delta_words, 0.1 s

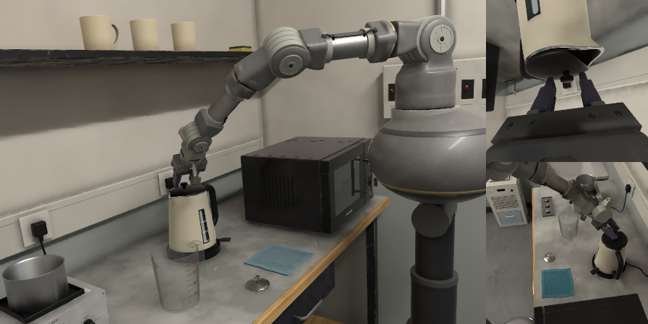R -213 309 1267, -33 71 62, -88 0 -47, 44. Camera 557, -2 20 98, 100 8 0

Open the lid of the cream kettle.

R left 1 down 1 away 1 close 26
